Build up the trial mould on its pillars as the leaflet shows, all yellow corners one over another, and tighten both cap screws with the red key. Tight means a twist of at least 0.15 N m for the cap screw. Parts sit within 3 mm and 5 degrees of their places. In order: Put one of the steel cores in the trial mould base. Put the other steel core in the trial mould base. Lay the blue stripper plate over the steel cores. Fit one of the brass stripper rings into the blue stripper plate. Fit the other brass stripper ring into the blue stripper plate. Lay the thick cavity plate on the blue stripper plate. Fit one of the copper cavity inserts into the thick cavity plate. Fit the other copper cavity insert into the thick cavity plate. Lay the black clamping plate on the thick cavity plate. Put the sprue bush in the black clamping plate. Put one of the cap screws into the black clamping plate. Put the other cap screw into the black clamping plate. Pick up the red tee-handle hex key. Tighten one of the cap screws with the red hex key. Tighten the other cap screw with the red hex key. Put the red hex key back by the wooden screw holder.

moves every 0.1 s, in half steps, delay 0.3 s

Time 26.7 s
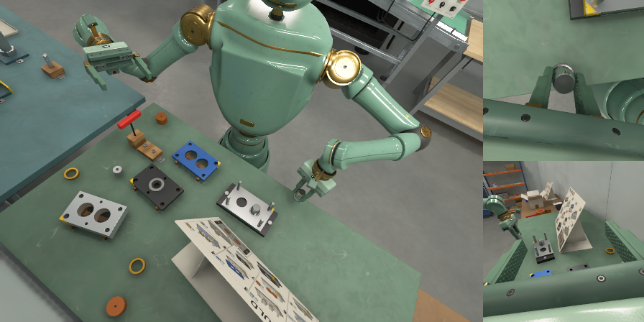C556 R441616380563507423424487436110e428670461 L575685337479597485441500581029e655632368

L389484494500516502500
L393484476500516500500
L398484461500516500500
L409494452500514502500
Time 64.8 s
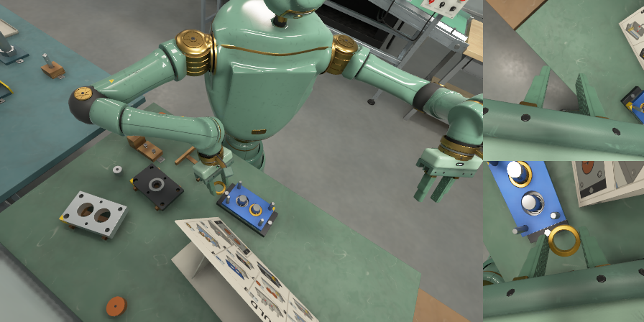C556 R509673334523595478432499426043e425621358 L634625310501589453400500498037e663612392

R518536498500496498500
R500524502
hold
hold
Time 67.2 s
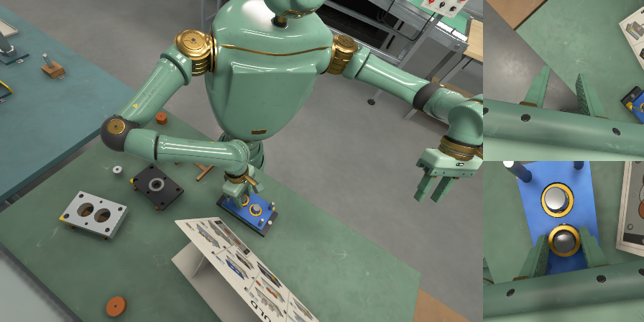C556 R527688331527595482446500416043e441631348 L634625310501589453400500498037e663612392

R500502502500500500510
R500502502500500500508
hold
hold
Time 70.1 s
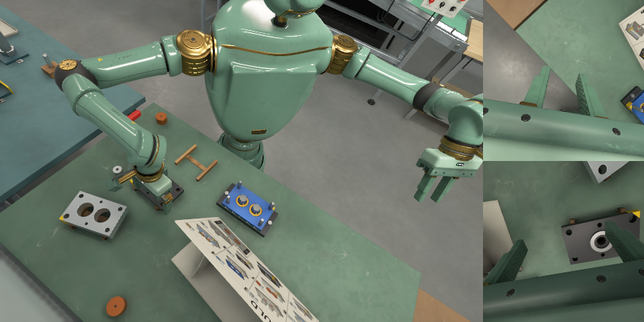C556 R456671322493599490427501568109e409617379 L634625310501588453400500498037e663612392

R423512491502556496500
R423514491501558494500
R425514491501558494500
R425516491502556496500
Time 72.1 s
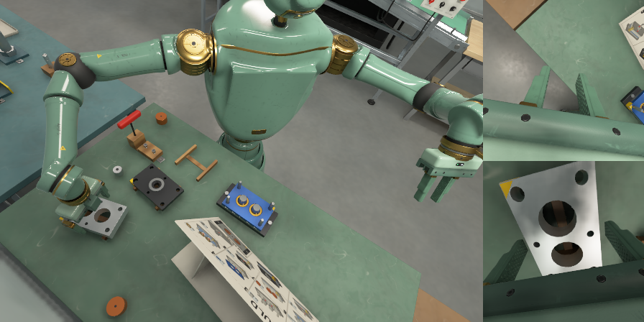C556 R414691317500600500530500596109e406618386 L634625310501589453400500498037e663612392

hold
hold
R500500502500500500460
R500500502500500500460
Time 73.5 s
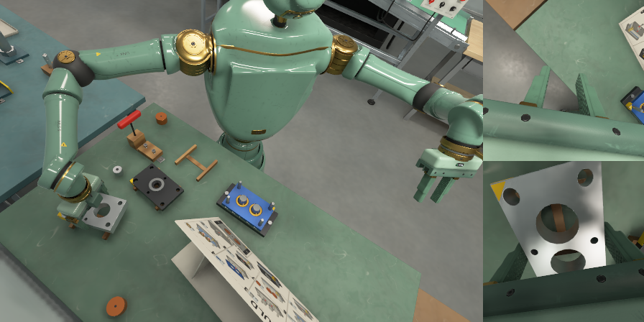C556 R415687318500600500525500597096e405616389 L633625310501589454400500498037e663612392

R572464558500444500500
R573466556500444498500
R575468551502444498500
R576472545502444498500
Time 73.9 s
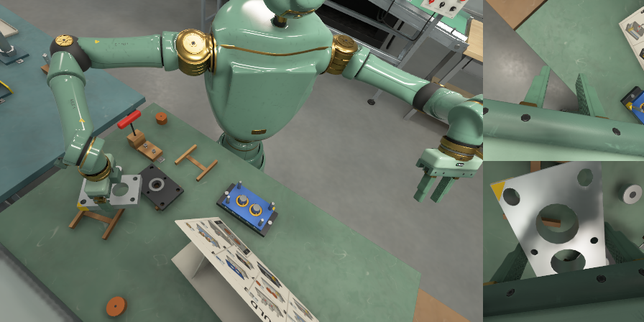C556 R429677330499600500485500599096e403611396 L633625310501589454400500498037e663612392

R580476541500442500500
R583480535500444500500
R587484528500444498500
R590486522502444498500
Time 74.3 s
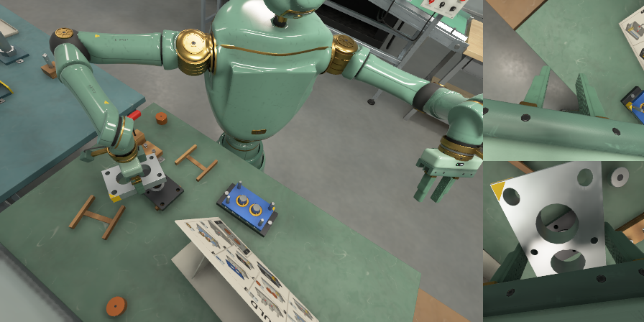C556 R444671340500600500447500585096e403610399 L634625310501589454400500498037e663612392

R592490518500444498500
R593492512500444498500e537532416
R595494509500444500500e546532407
R593494502500444500500e556528407
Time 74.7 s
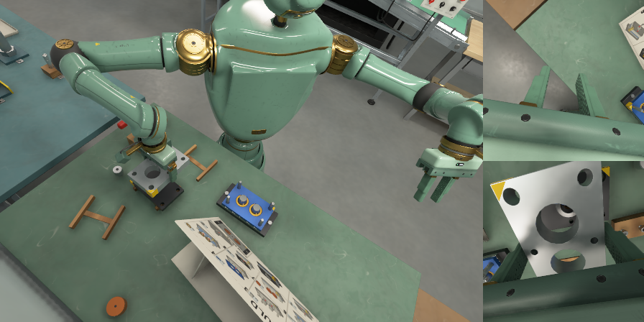C556 R462669346500600500417500556096e405614390 L634625310501589453400500498037e663612392

R590496498500446498500e561526414
R590496492500446498500e569518415
R589496486500444498500e573510421
R586496478500444498500e576504429
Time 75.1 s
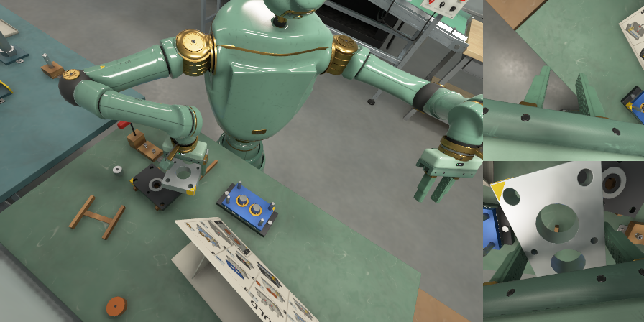C556 R479669348499600500403500523096e414621371 L634625310501589454400500498037e663612392

R584496472498446500500e578500435
R583498466498446500500e577498443
R583498460500446498500e578490451
R582498456500446498500
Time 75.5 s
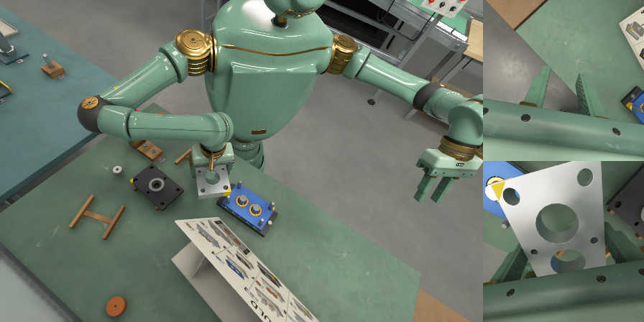C556 R498669345500600500402500481096e430624354 L634625310501589454400500498037e663612392

R580496455498446498500
R576496457498448498500
R561502466498458498500
R538512478498474498500
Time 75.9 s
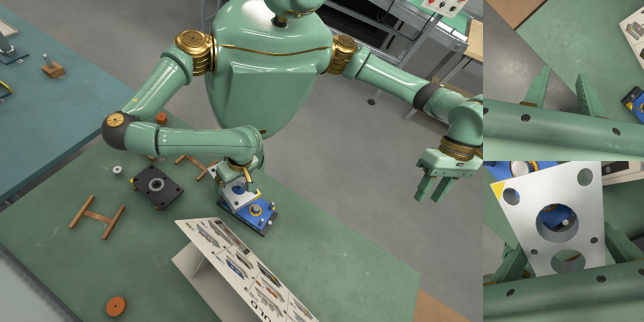C556 R518670336500600501420500440096e447623343 L634625310501589454400500498037e663612392

R517514490500488498500
R504506498
hold
hold
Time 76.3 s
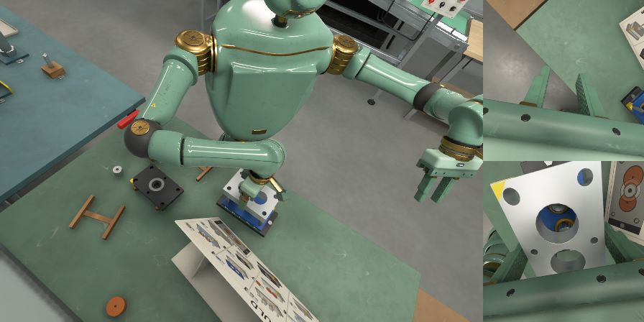C556 R530672329500600500441500419096e459621338 L634625310501589454400500498037e663612392

hold
R500494502
R498498504
R498502504500502500500
R498504504
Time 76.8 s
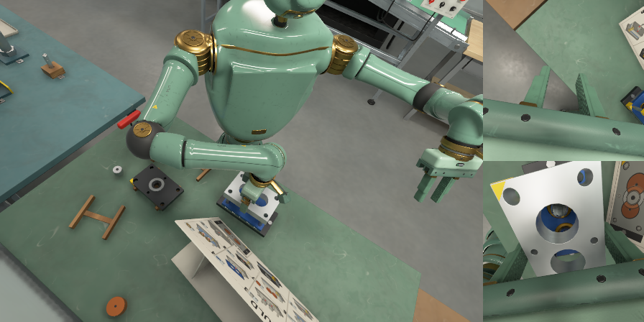C556 R531674328500600500443501418096e460622338 L634625310501589454400500498037e663612392

R500506502
R500506502
R500504502
R498504502
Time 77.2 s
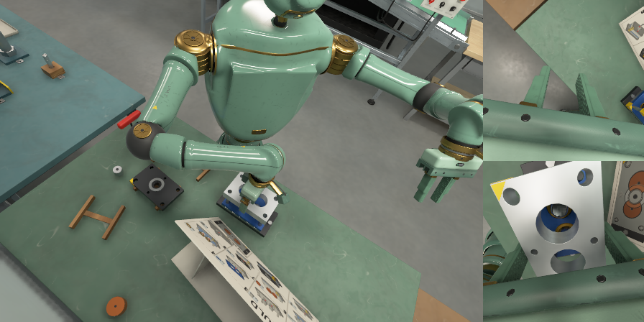C556 R531675329500600500443501418096e460623339 L634625310501589454400500498037e663612392

R498504502
R500504502
R500504502
R500504502
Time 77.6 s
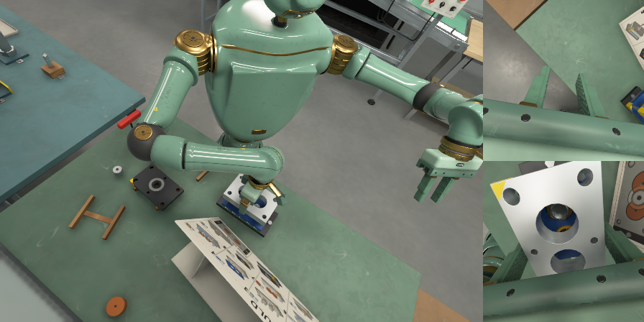C556 R531678329500600500443501418096e460624339 L634625310501589454400500498037e663612392

R500504502
R498504502
R498504502
R500504502
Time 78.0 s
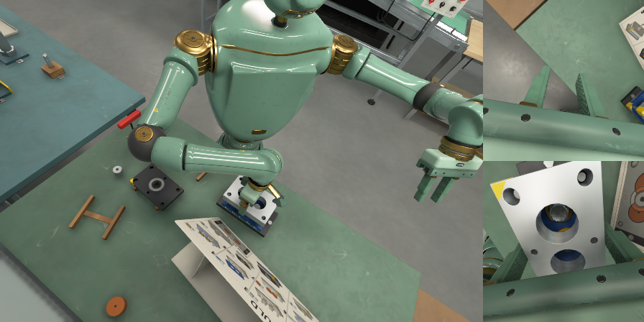C556 R531680328500600500443501418096e460626339 L634625310501589454400500498037e663612392

R500504502
R500504502
R500504502
R500504502
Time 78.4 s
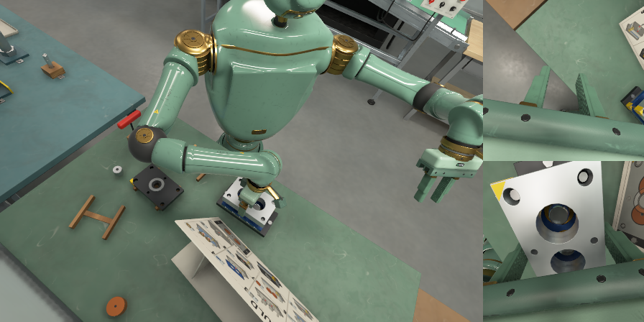C556 R531682329500600500443501418096e460627339 L634625310501589454400500498037e663612392

R498504502
R498504502
R500504502
R500504502
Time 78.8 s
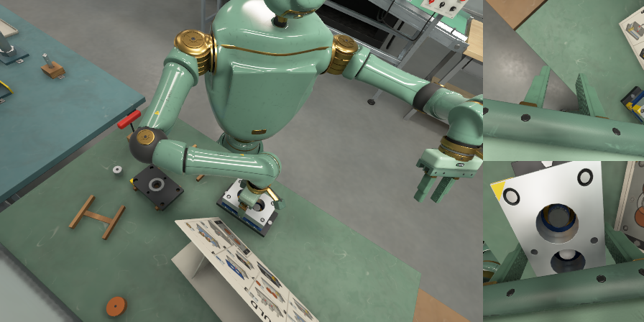C556 R531685329500600500443501418096e460628339 L634625310501589454400500498037e663612392

R500504502
R500504502
R500502504
R498502504
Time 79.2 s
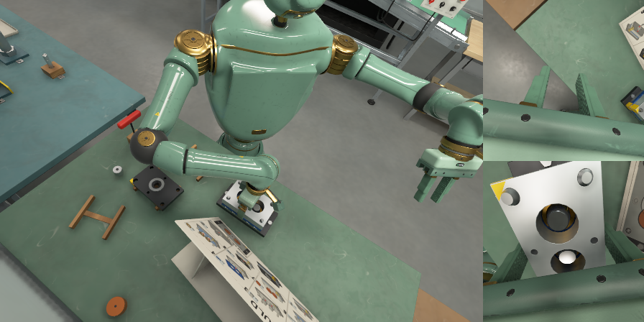C556 R531687328500600500443501418096e460630340 L634625310501589454400500498037e663612392

hold
R500494502
hold
hold
hold
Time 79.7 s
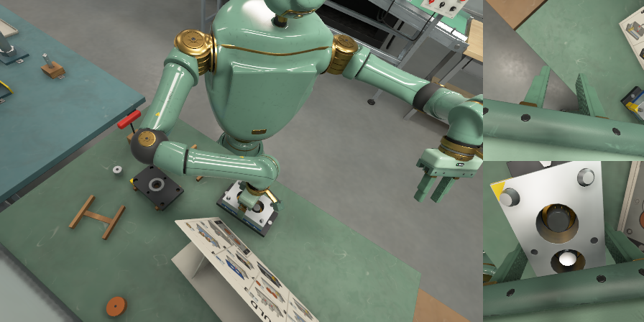C556 R531688329500600500443500418096e460630340 L634625310501589453400500498037e663612392

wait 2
R500500502500500498512
hold
R498500502
hold
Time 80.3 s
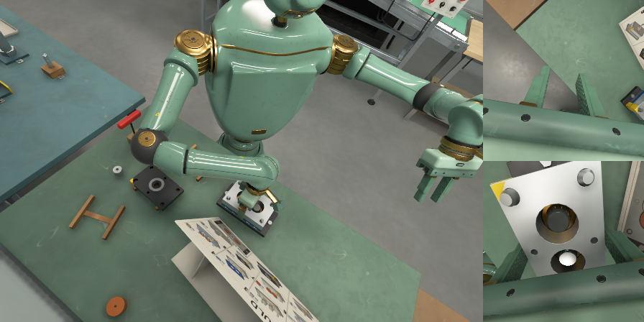C556 R531688329500600500443500418096e460630340 L634625310501589454400500498037e663612392

R498488502
R500466502
R486448503500502500495
R465440509498508498500
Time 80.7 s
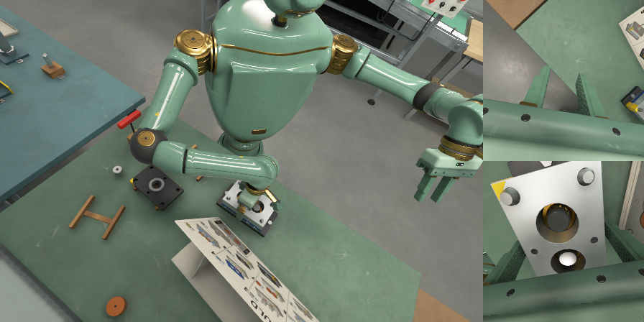C556 R531688329501600500443500418108e460630340 L634625310501589453400500498037e663612392

R437450516496516496491
R414470522495522494500
R400482525493524495491
R394488528493524495500
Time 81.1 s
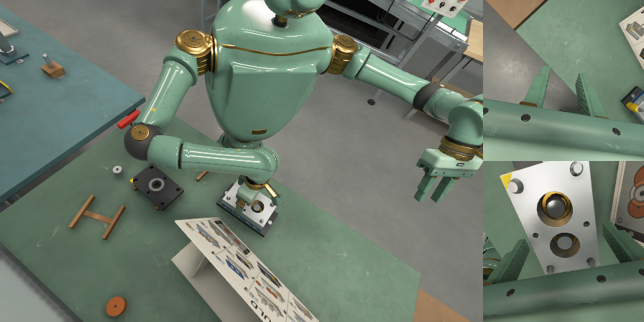C556 R529681329501600500442500419103e456625340 L634625310501589453400500498037e663612392

R396488524493526495492
R393488518493526495500
R393490512493526495494
R392492502491528495500
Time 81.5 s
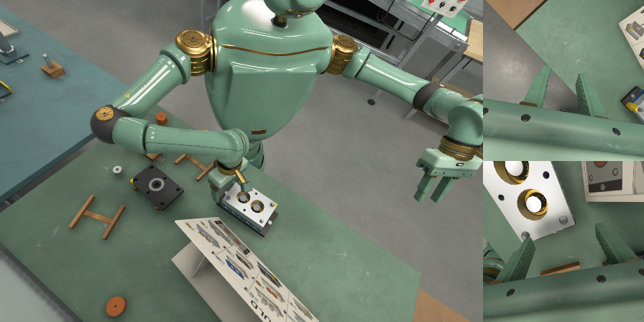C556 R509674334506600493428499430085e435623350 L634625310501589453400500498037e663612392

R392492488491528495496
R393492474491528495500
R400494461491526495500
R403498447490528497500
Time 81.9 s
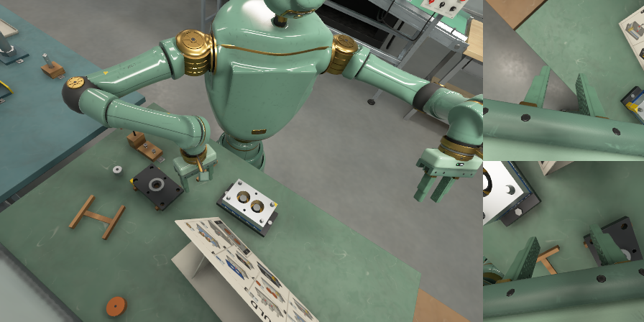C556 R486672337508599486416500446071e415620371 L634625310501589453400500498037e663612392

R412500434490526497500
R421502425490526499500
R432504414488528499500
R445506405488528499500
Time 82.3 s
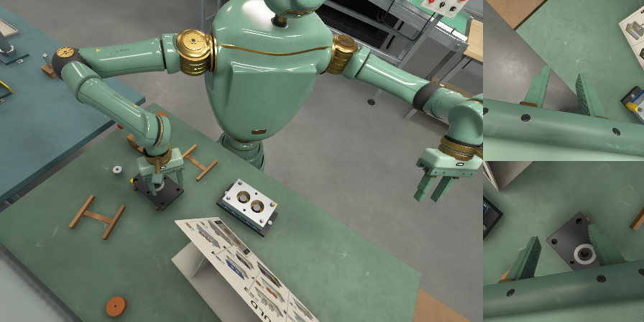C556 R467671331509597479408500461067e406615388 L634625310501588453400500498037e663612392

R459508397488528499500
R470510394488528501500
R480510391488526501500
R490512390488526501500e540522430
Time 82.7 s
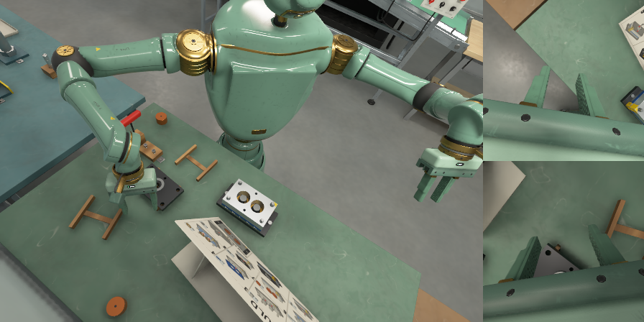C556 R450672311506595469402500483067e406615387 L634625310501588453400500498037e663612392

R496514390488526501500e549520423
R500512388488526503500
R502512391488524503500
R503512395488524501500
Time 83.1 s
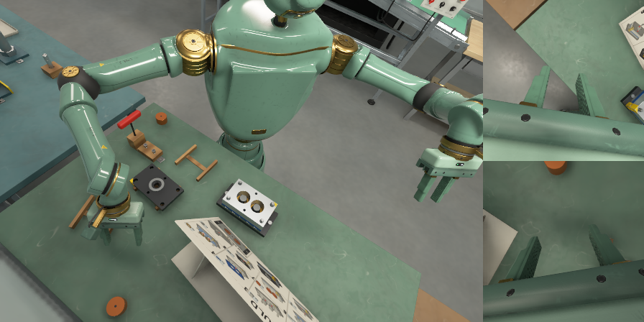C556 R444674289499593462400500502067e412620374 L634625310501588453400500498037e663612392

R503518417490520501500
R504526451492512503500
R504524480
hold
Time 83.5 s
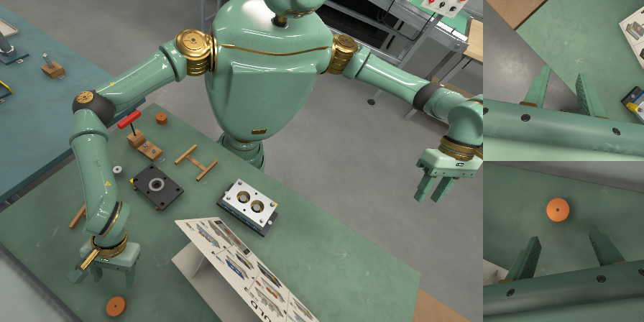C556 R443677266491590457402500520067e425625359 L634625310501589453400500498037e663612392

R504502500
hold
hold
R499518494
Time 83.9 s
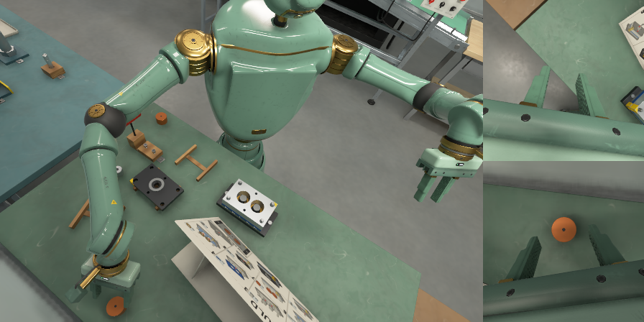C556 R443681260488588455403500525067e431627354 L634625310501589453400500498037e663612392

R499538488
R499548484
R499546486
R497534490
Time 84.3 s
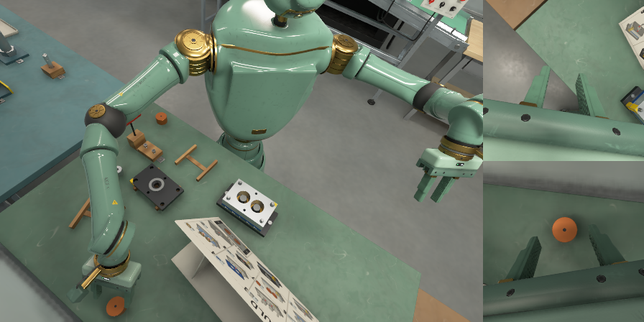C556 R443682259488588454403500525067e432628354 L634625310501589453400500498037e663612392

R497522494
R500510496
hold
hold
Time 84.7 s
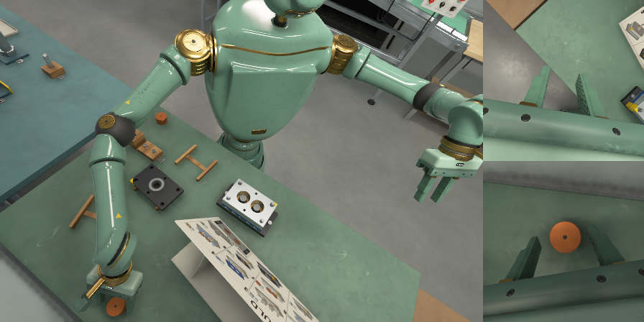C556 R443692256488588455403500525067e437632351 L634625310501589453400500498037e663612392

hold
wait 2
R498498500
hold
hold
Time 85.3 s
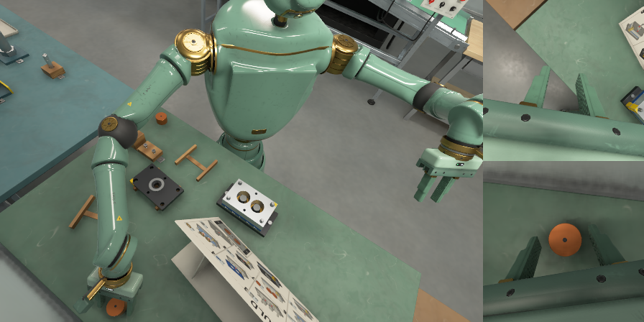C556 R443694255488588454403500525067e438633351 L634625310501589453400500498037e663612392

hold
R500500502500500500460
R500500502500500500460
R498498500500500500460
R500498500500500500490
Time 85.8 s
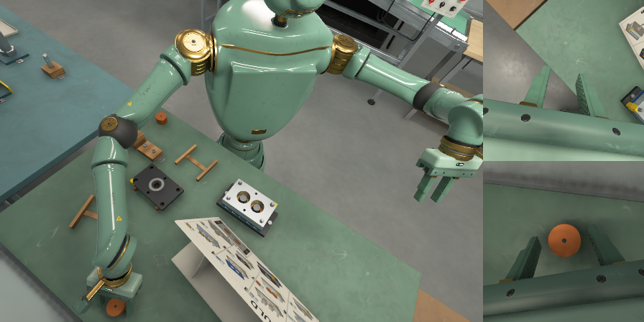C556 R443694255488588454403500525067e438633351 L634625310501589453400500498037e663612392

R500486500500500500490
R500464502500500500490
R491446515500496498500
R478440542500490498500
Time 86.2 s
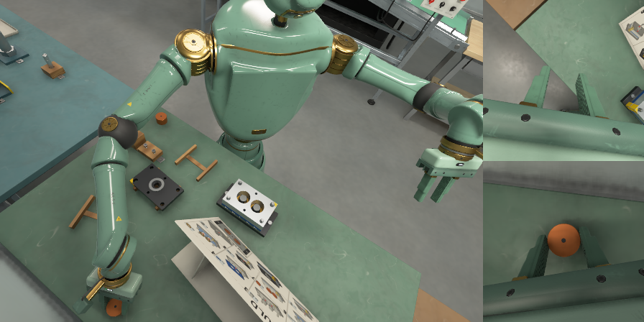C556 R443694255488588455403500525044e438633351 L634625310501589453400500498037e663612392

R462450568500484500500
R451464585500480500500
R450476595500476498500
R459480602502474498500
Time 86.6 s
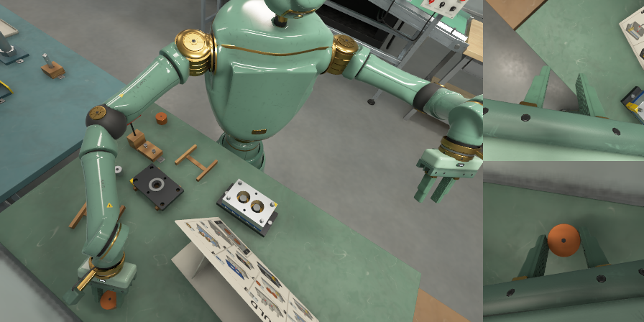C556 R441685259490588454402500522044e431629355 L634625310501589454400500498037e663612392

R480480606502472500500
R508480608502470500500
R534482605502470500500
R553484598502470498500
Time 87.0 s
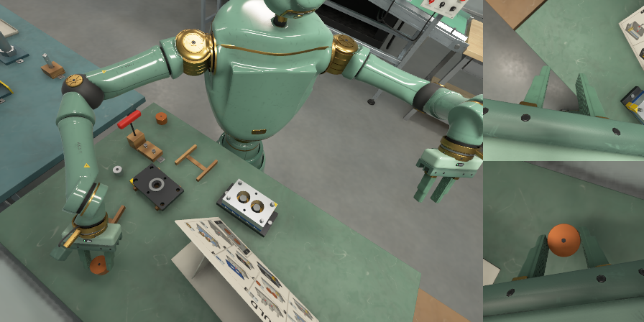C556 R431678281498588452400500504044e413623373 L634625310501589454400500498037e663612392

R571488592502470498500
R580488585500472498500
R587490578500474498500
R591490572502476500500
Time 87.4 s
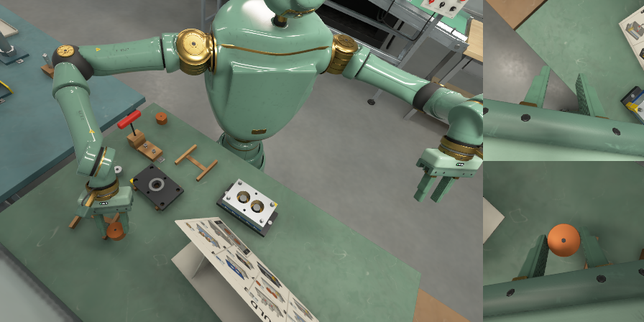C556 R439675301508588453402500482044e405615390 L634625310501589453400500498037e663612392

R596490566502476500500
R600490561502474498500
R604490557500474498500
R605490551500474498500
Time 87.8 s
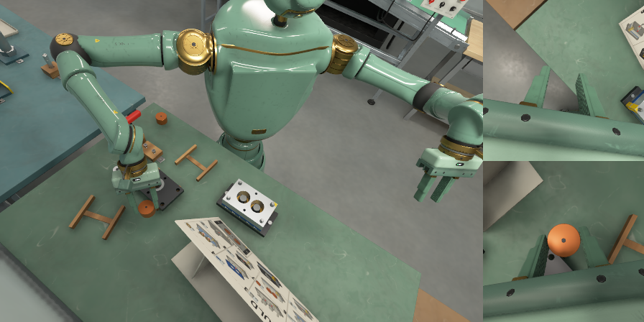C556 R457673317516588456406499465044e403611396 L634625310501589453400500498037e663612392

R608490542500474498500
R612488534500474500500e531538423
R612488522500474500500e546538407
R613486510500474500500
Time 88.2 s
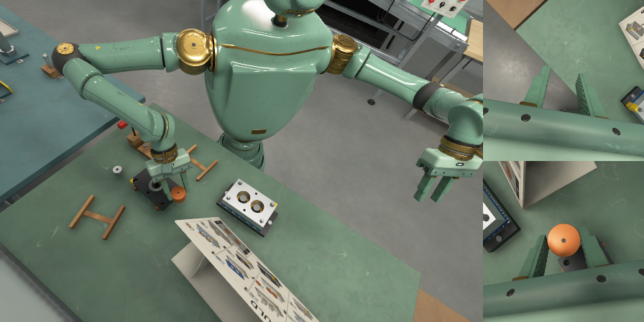C556 R478672328524588459414500448044e405615391 L634625310501589453400500498037e663612392

R612488500502474498500
R611488488500476498500
R609488480500476498500
R608486476498476498500
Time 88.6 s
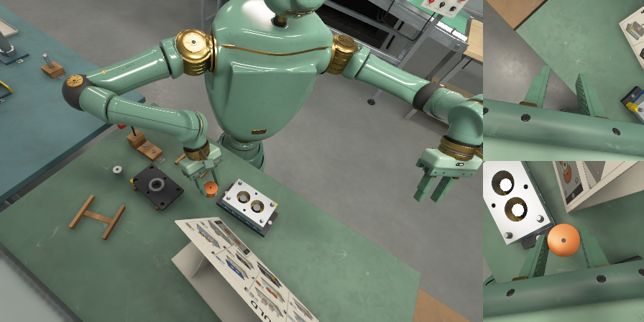C556 R502669332531588465426500433044e414623373 L634625310501589453400500498037e663612392

R606492476498478498500
R601502479498480500500
R573516483500484500500
R534532493
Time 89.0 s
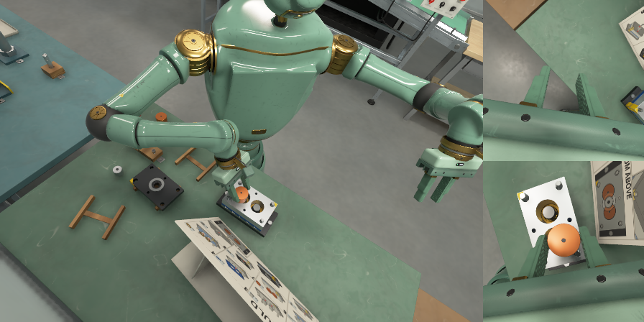C556 R525667327537588471438500421044e431628354 L634625310501589453400500498037e663612392

R506532499
R496516502
hold
hold
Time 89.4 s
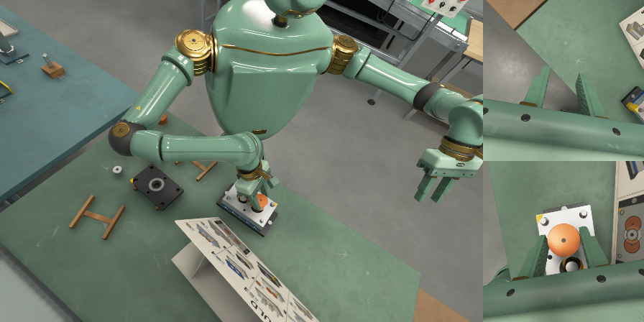C556 R538672324539588475446500416044e445632346 L634625310501589454400500498037e663612392

R500498500
R500500500
R500506500
R498510502
R498510502
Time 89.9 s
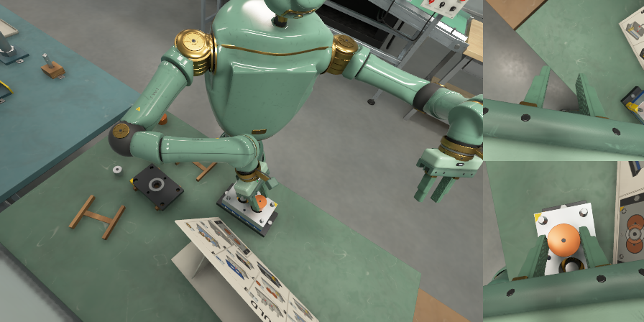C556 R538674324540588475446500416044e445633346 L634625310501589453400500498037e663612392

R498508502
R500510500
R500510500
R500510502
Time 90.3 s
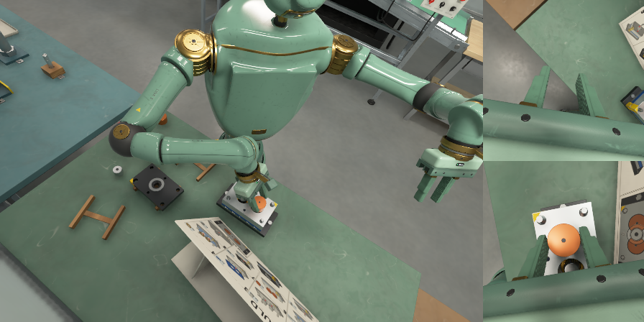C556 R538675324540588475446500416044e445634347 L634625310501589453400500498037e663612392

R500510502
R500510502
R498508500
R498508500
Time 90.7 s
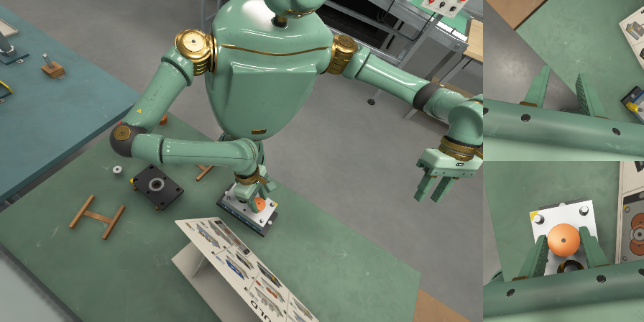C556 R538678324540588475446500416044e445635347 L634625310501589453400500498037e663612392

R500508502
hold
R500500502
hold
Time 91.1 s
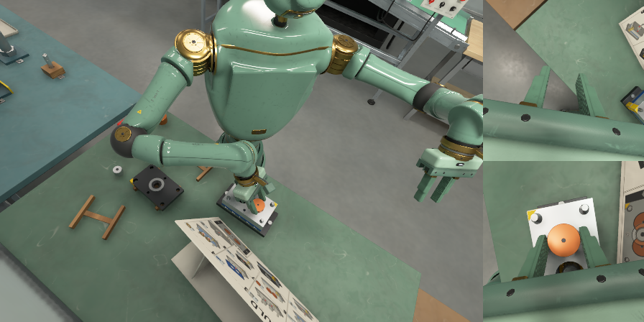C556 R538680324540588475446500416044e445637348 L634625310501589453400500498037e663612392

hold
R500500502500500500510
R500500502500500500507
hold
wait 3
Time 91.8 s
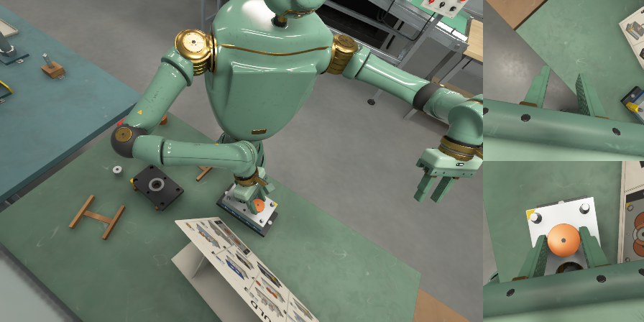C556 R538681324539588474446500416044e445637348 L634625310501589453400500498037e663612392

R500490500
R498470500
R486446495500504500500
R465430491500514500500
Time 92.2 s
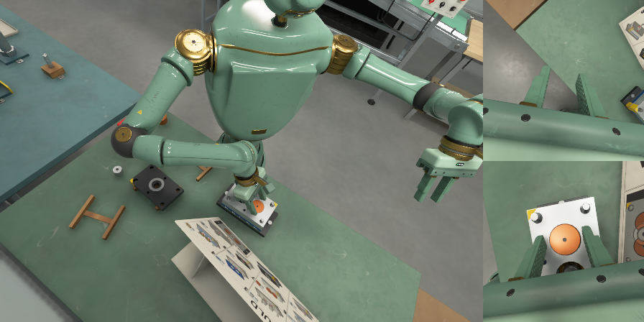C556 R538681324539588474446500416051e445637348 L634625310501589453400500498037e663612392

R445422487502522500500
R432422484502526500500
R428422482500528502500
R426424483500528502500
